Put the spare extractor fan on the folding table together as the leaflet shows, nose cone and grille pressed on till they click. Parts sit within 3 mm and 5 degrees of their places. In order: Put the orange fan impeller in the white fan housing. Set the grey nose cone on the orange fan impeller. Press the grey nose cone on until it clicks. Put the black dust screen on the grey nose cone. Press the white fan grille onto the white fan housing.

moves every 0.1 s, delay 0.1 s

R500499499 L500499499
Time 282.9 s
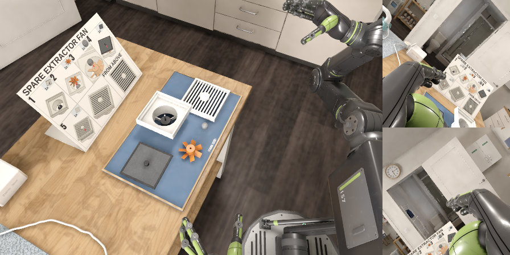C557 R573619411404507472472466590096t515488623i521606624m504606625r487607622l472604602e625696429 L515653291487511599599507512096t515512623i521394624m504394625r487393622l472396602e566713208

Rm500498500
Ri498500500m500481499r500489501l500498501
Ri496500500m500456485r500458494l502476507
Ri495500500m502445462r502437467l506446496
Rm502459456r503449447l507439468
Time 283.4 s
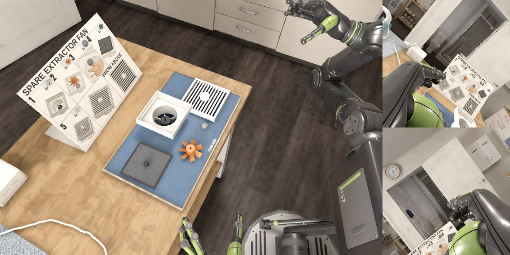C557 R573619411404507472472466590086t515488623i518605624m504572617r487577620l473589608e625696429 L515653291487511599599507512096t515512623i521394624m504394625r487393622l472396602e566713208

Ri498500500m502482469r502477457l505461455
Rl501489465
Rm500499494r500500496l500500486
Rt500501500i500499500m500500495r500501495l500501493
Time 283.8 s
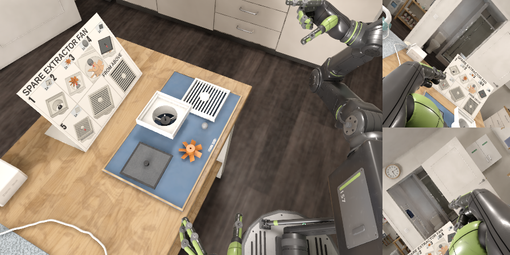C557 R573619411404507472472466590071t515488623i516605624m506543578r490540571l478538564e625696429 L515653291487511599599507512096t515512623i521394624m504394625r487393622l472396602e566713208

R493501499501499498500t500512501i500489501
R483503501503497495500t500514501i500488501
R470507503506495492500t500515501i500485501r500500499
R458510504507494490500t500513500i500486500 L500500499
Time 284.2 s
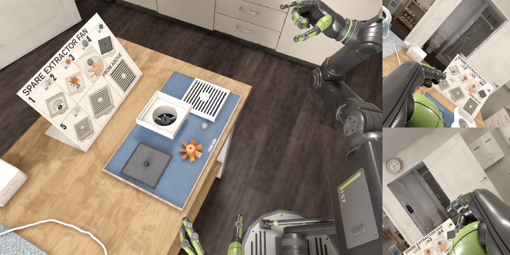C557 R568620412406513470467465588054t515500624i516594625m506543574r490540566l478539559e626696429 L515653291487511599599507512096t515512623i521394624m504394625r487393622l472396602e566713208

R453514502507494489500t500507501i500492501
R453518499508493488500t501524498i501477498m500500498r500500498l501501498
R454523494508493488500t500508500i500493500m501500500r500500499l501500500
R457526490508493489500t501526495i502476495m500500498r500500498l501500499
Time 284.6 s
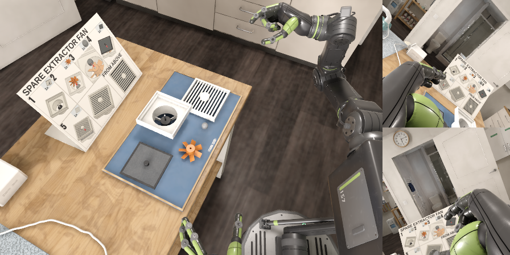C557 R548628412413533462452462579025t516518624i516573625m506543573r490540565l479539558e627692431 L515653291487511598599507512096t515512623i521394624m504394625r487393622l472396602e566713208

R461529486508493489500t499491500i499510500m500500501r500500501l500500501
R464531483508493488500i499512501l500500501e507478507
R468533479508493488500m500500502
R472535476508493489500
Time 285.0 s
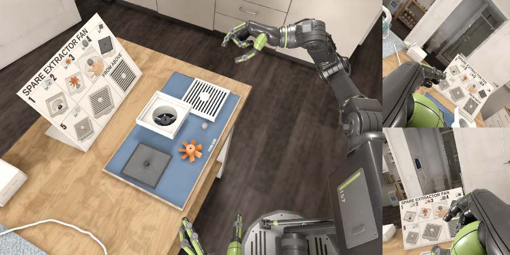C557 R531643405425552458437464568031t515516624i515579625m506543574r490540566l479539559e629684433 L515653291487511598599507512096t515512623i521394624m504394625r487393622l472396602e566713208

R475536474508494489500
R477537473508493488500
R477536472508493488500
R477536473508493489500
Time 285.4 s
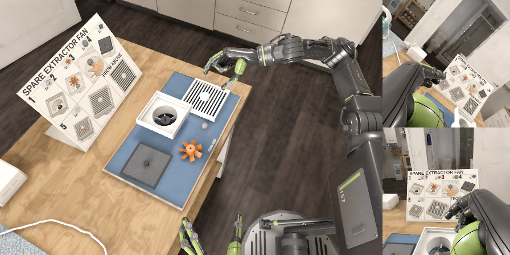C557 R521660395441569458424468557036t515512624i515582626m506543574r490540566l479539559e629669436 L515653291487511598599507512096t515512623i521394624m504394625r487393622l472396602e566713208

R477537473508493489500e478432492
R477537473507493488500
R478538473507493488500
R479539474508493488500
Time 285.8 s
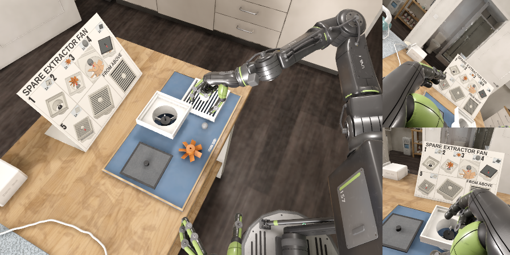C557 R511677384458583462414477545036t515512624i515582626m506543574r490540566l479539559e620640432 L515653291487511598599507512096t515512623i521394624m504394625r487393622l472396602e566713208

R480541475508492489500
R481542477508492489500
R486539482507493488500
R491533488507493489500
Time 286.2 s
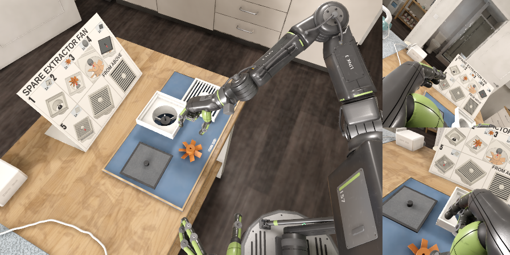C557 R503697374478593469406489532036t515512624i515582626m506543574r490540566l479539559e599627422 L515653291487511598599507512096t515512623i521394624m504394625r487393622l472396602e566713208

R496526494507494491500
R499519497506495493500e481500489
R500511499503497495500e489504496
hold
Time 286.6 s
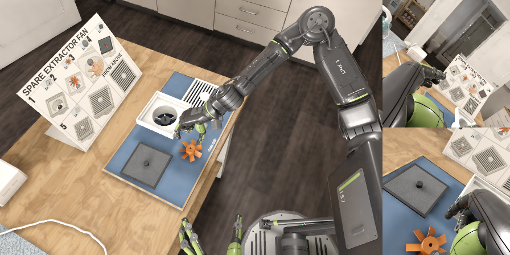C557 R502708372494597476403499523036t515512624i515582626m506543574r490540566l479539559e587624414 L515653291487511599599507512096t515512623i521394624m504394625r487393622l472396602e566713208

hold
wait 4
R501498499
hold
hold
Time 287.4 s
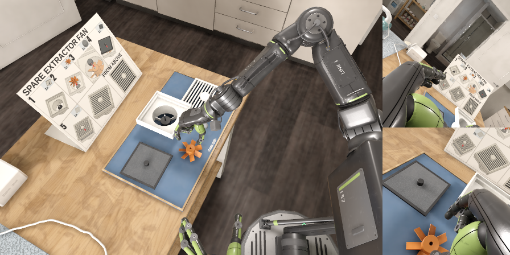C557 R502708372495597477403500523036t515512624i515582626m506543574r490540566l479539559e586625414 L515653291487511599599507512096t515512623i521394624m504394625r487393622l472396602e566713208

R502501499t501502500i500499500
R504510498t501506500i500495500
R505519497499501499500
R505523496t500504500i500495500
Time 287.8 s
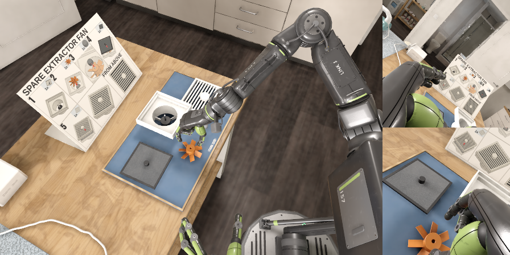C557 R503711371495597476403500523031t515515624i515579626m506543574r490540566l479539559e585626414 L515653291487511599599507512096t515512623i521394624m504394625r487393622l472396602e566713208

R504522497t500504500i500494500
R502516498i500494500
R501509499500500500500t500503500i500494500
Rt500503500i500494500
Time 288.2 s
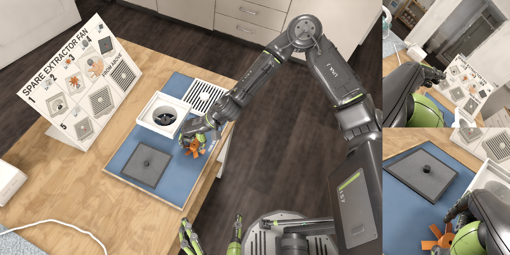C557 R504720370495597476403501524023t516520624i515572626m506543574r490540566l479539559e582631415 L515653291487511599599507512096t515512623i521394624m504394625r487393622l472396602e566713208

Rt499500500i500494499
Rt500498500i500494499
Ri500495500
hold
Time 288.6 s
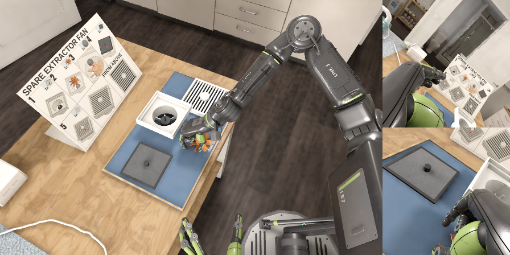C557 R504720370495597476403501524019t515520624i515565625m506543574r490540566l479539559e582632416 L515653291487511599599507512096t515512623i521394624m504394625r487393622l472396602e566713208

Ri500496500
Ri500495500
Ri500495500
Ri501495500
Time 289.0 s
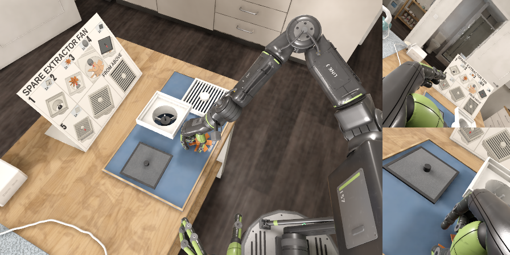C557 R504720370495597476403501524018t515519624i516560626m506543574r490540566l479539559e582632416 L515653291487511599599507512096t515512623i521394624m504394625r487393622l472396602e566713208

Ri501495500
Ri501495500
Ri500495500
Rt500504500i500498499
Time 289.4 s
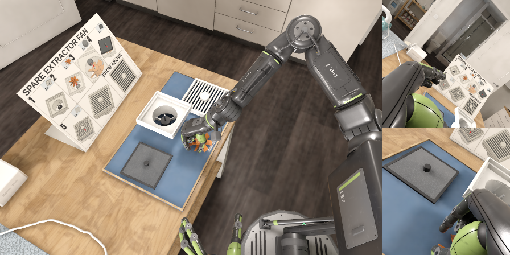C557 R504720370495597476403501524015t515519624i517554626m506543574r490540566l479539559e582632416 L515653291487511599599507512096t515512623i521394624m504394625r487393622l472396602e566713208

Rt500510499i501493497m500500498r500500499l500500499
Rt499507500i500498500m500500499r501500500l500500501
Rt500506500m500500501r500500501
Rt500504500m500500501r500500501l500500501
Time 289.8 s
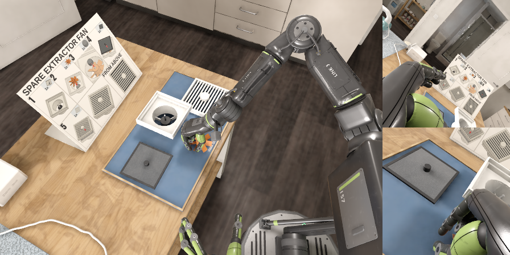C557 R504720370495597476403501524005t515526624i517550625m506543573r490540566l478539559e582632416 L515653291487511599599507512096t515512623i521394624m504394625r487393622l472396602e566713208

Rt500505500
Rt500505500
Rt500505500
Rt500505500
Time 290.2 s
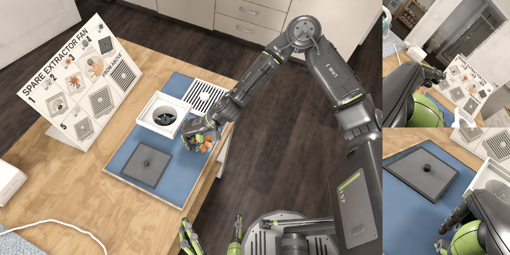C557 R504720370495597476403501524001t515531624i517551625m506543574r490540567l478539560e582632416 L515653291487511599599507512096t515512623i521394624m504394625r487393622l472396602e566713208

R501496500t500495500i499512500
R501489500t499482500i498528500
R503481501t500478500i499529500
R508474504t500484500i499520500
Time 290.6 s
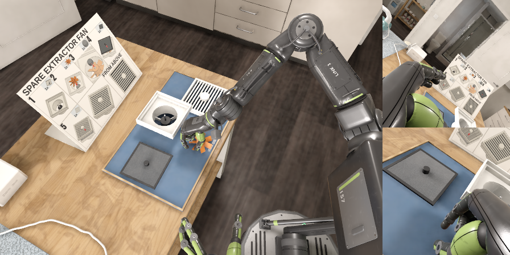C557 R504718371495597476403501524018t515523624i515568626m506543574r490540567l478539560e582631415 L515653291487511599599507512096t515512623i521394624m504394625r487393622l472396602e566713208

R516472511
R529474521
R539480529
R543485532
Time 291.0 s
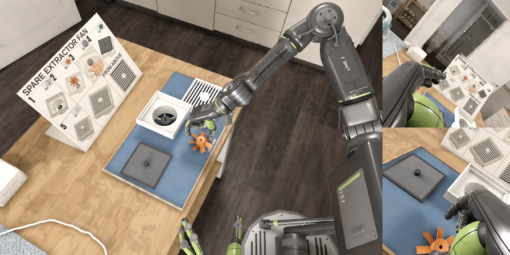C557 R513706377495597476403501524036t515512624i515581626m506543574r490540567l478539560e594625419 L515653291487511599599507512096t515512623i521394624m504394625r487393622l472396602e566713208

R542490530
R536493525500500499500
R525496517
R512498507
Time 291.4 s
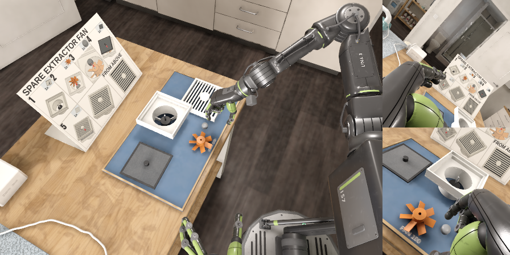C557 R529702390495597475403501524036t515511624i515581626m506543574r490540567l478539560e619634430 L515653291487511599599507512096t515512623i521394624m504394625r487393622l472396602e566713208

hold
hold
hold
R501499500
